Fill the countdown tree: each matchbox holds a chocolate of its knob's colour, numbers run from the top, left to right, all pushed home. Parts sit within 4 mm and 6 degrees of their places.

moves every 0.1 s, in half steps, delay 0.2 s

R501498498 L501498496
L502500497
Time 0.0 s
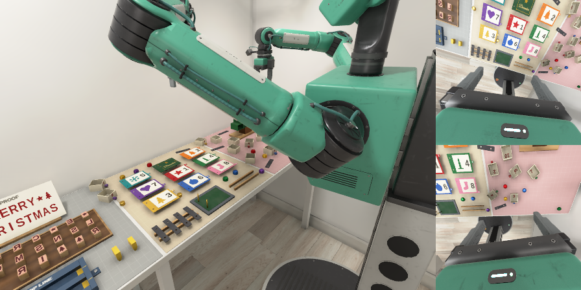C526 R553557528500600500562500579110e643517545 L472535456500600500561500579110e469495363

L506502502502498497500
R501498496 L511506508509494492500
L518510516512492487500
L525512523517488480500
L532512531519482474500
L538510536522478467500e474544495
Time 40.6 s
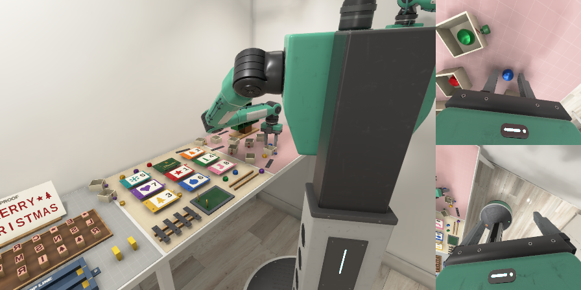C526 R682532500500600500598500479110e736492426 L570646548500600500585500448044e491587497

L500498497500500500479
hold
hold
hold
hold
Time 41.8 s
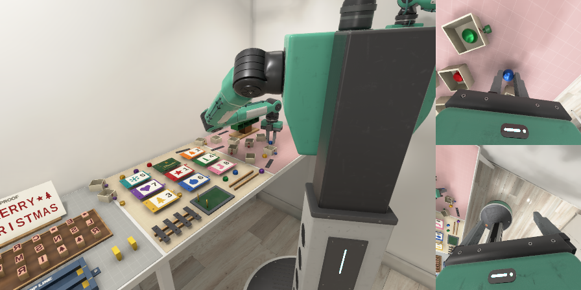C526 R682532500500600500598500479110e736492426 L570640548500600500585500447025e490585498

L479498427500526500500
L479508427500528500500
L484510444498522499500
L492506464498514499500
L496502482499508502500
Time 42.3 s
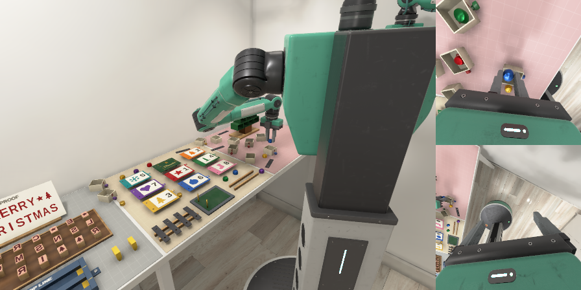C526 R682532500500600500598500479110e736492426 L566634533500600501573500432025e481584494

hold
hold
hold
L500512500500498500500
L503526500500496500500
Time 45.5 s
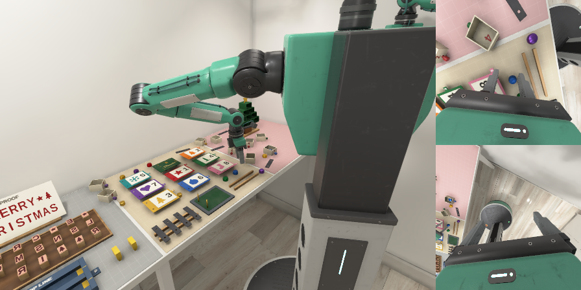C526 R681532500500600500598500479110e736492426 L519635486514599503519500402044e430545455

L446502445498522496500
L466502465500512497500
L483502483500506497500
L495500494500502500500
hold
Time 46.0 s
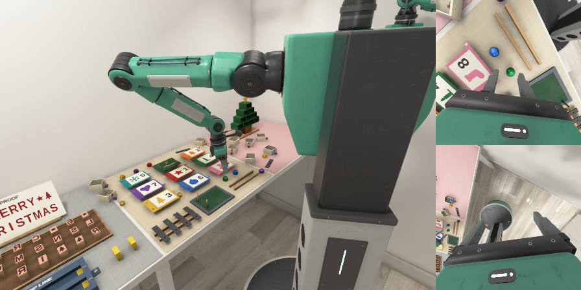C526 R681532500500600500598500479110e736492426 L502636470519598500497500400044e426520445

hold
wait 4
L501500498
hold
hold
hold
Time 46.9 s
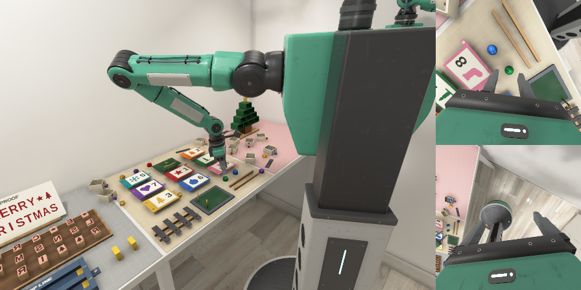C526 R681532500500600500598500479110e736492426 L502636470519598500497500400044e426521445

L500512493
L501528488
L500538490
L499542494
L500534497
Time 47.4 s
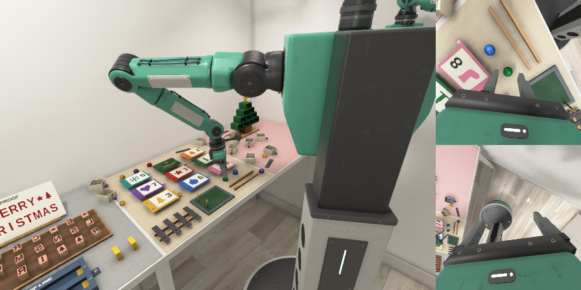C526 R681532500500600500598500479110e736492426 L503640468519598500497500400044e426523445

L501520498
hold
L501500498
L501498498500500500479
hold
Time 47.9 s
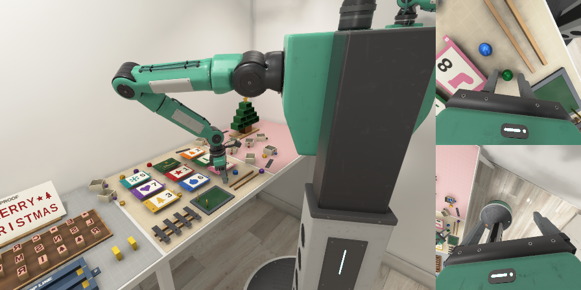C526 R681532500500600500598500479110e736492426 L502647468519598499497500400044e427530447

hold
hold
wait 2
L498482499
L500462500
L506438505
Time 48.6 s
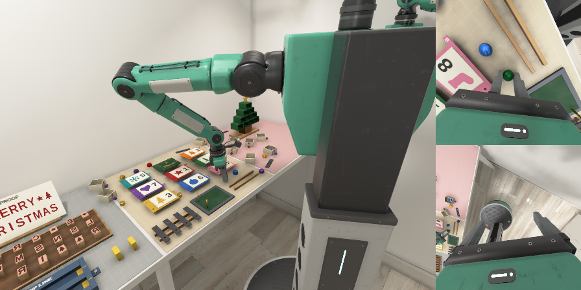C526 R681532500500600500598500479110e736492426 L503647468519598499497500400025e427530447

L514426515
L533448539500504500500
L554480565500508500500
L565498580500510500500
L567504584500510500500
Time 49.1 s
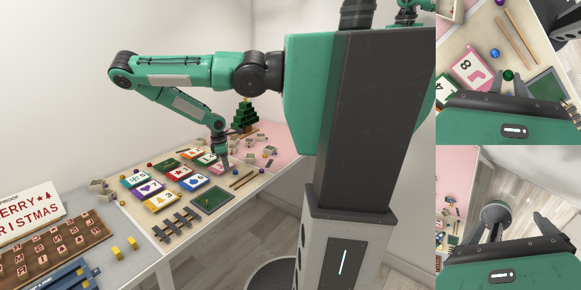C526 R681532499500600500598500479110e736492426 L506633473519598499496500400024e426523446

L568506583500510500500e535606560
L570506581500510500500
L568506580503510500500
L563506573503510500500
L547504557500506500500
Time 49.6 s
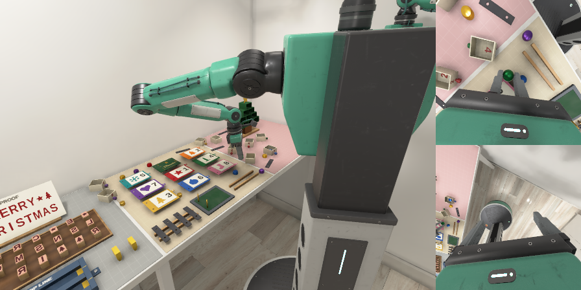C526 R681532500500600500598500479110e736492426 L526634498519598496485499401024e436556463

L530502537500504500500
L514500515
hold
hold
hold
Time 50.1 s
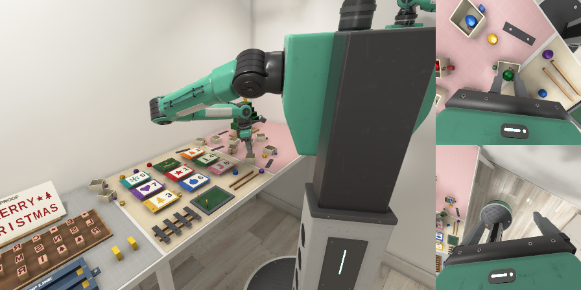C526 R681532500500600500598500479110e736492426 L536635509519598496480500402024e443564470

hold
hold
L502510497500498500500
L505524496
L504538498502498501500
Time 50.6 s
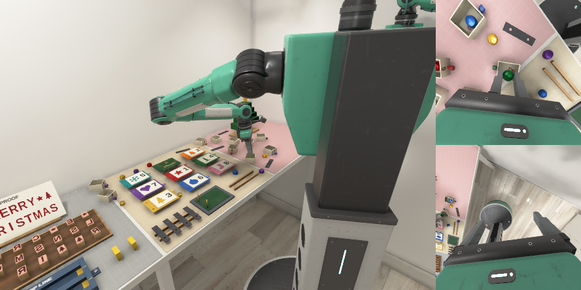C526 R681532500500600500598500479110e736492426 L536635509519598496480500402024e443564470

L500544500
L500536497
L500522497500500500504
L500508497
hold
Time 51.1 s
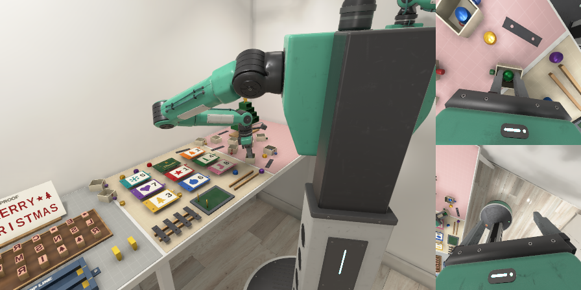C526 R681532500500600500598500479110e736492426 L537645509518598496482500402026e445569470

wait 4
L498498499
hold
L498498499
hold
hold
L500482500
L500464500
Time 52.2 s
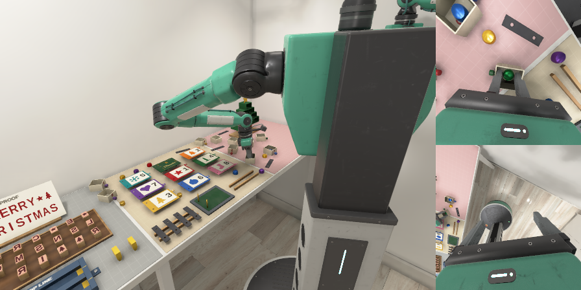C526 R681532500500600500598500479110e736492426 L536645509518598497482500402028e445568470

L500442500
L503432502500502497500
L502452504500512497500
L502480504500522500538
L502496504500530500500
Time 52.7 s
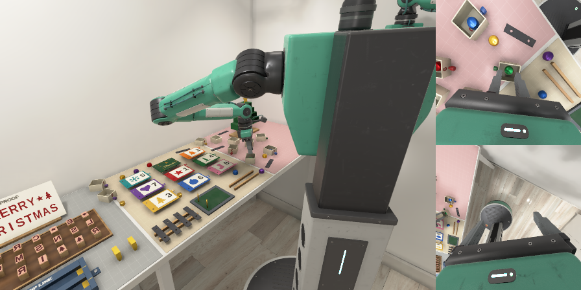C526 R681532500500600500598500479110e736492426 L537633509519598496480500402028e443564470

L502498504498534499500
L500500500498536499500
L500500500498538499500
L502500501498538499500
L502500501500538500500
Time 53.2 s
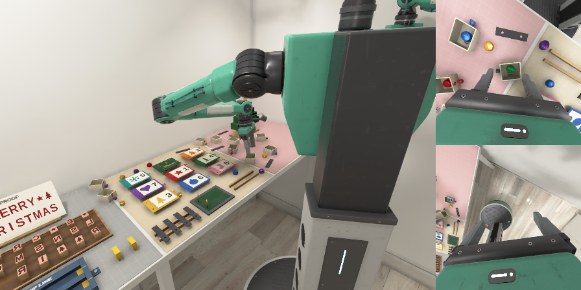C526 R681532500500600500598500479110e736492426 L537632510518598490451500413066e445564473

L500502500501536498500
L499502502498536499500
L499502502498538499500
L500500500498538499500
L500500500500536500500
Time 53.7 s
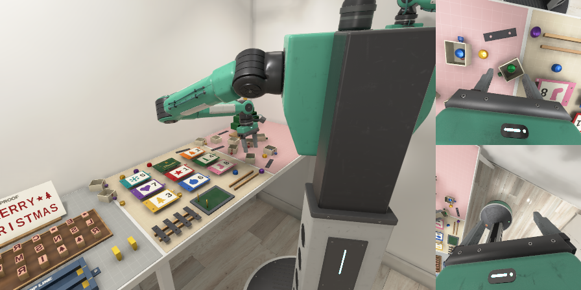C526 R681532500500600500598500479110e736492426 L537633511513598483421500438066e448565477

L499500502500536500500e513496519
L499502502498538499500
L500502503498538499500
L500502500500536500500
L499500502500536500500
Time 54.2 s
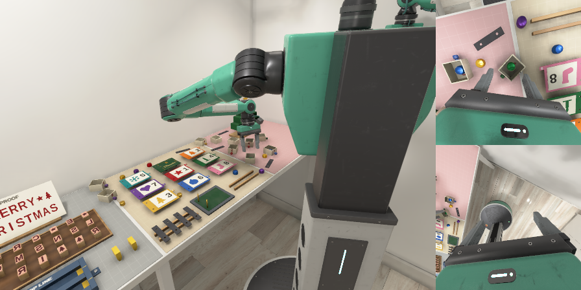C526 R681532500500600500598500479110e736492426 L537634512508597478406500467066e450565480

L499502502498538499500
L497502500497538500500
L499500502499536502500
L498500503500532500500
L499502502500524500500
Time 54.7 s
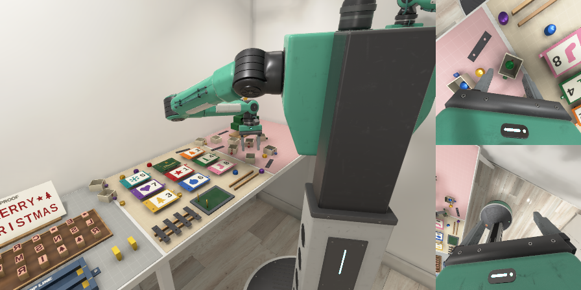C526 R681532500500600500598500479110e736492426 L537634513499597476400500505066e455566485

L498500499500516500500
L498498499500510500500
hold
hold
L501512498
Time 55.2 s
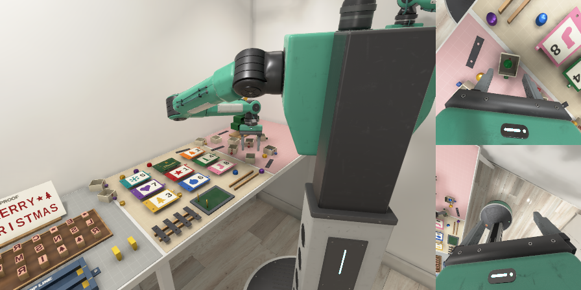C526 R681532500500600500598500479110e736492426 L537635513495597476402500519066e456566486

L501526498
L500536497
L500540497
L500534497
L498522499
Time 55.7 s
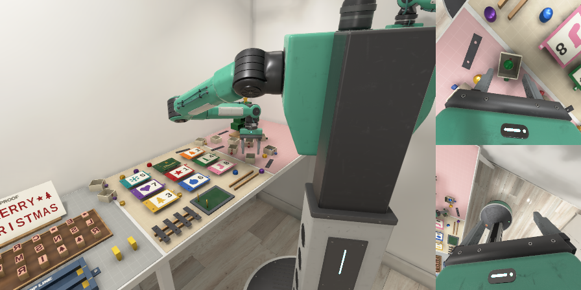C526 R681532500500600500598500479110e736492426 L537642513495597476402500519066e457569486

hold
hold
L501498498500500500477
hold
hold
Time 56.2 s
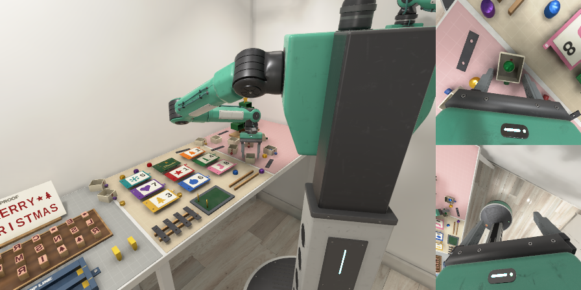C526 R681532500500600500598500479110e736492426 L537645513495597476402500519059e458570485

hold
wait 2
L498482499
L500462500
L502436504500502500500
L503424510500500500500
